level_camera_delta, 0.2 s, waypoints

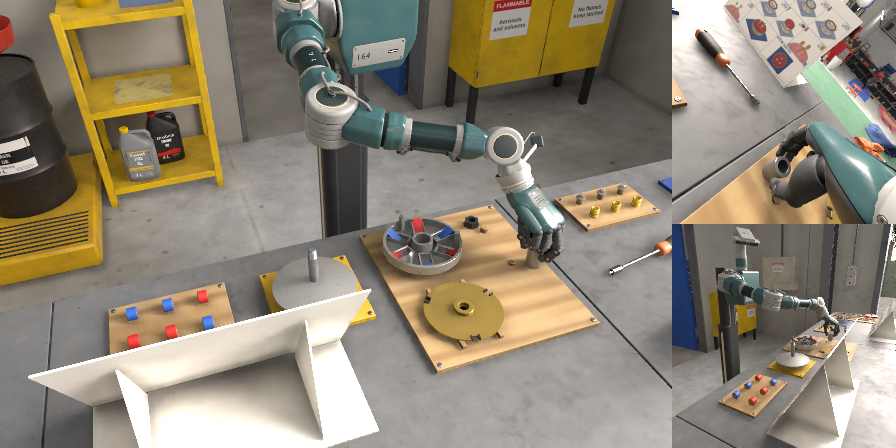R 369 758 876, 0 100 0, 68 0 -73, 29, tips 15 24 124, 24 67 126, 6 67 126, -10 40 66, -22 39 60. Base. Camera 1670, -2 62 79, 100 3 0

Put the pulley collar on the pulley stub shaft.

R501499500500500500495t500503500i500494500m500502500r501500500l500500501 B500500500
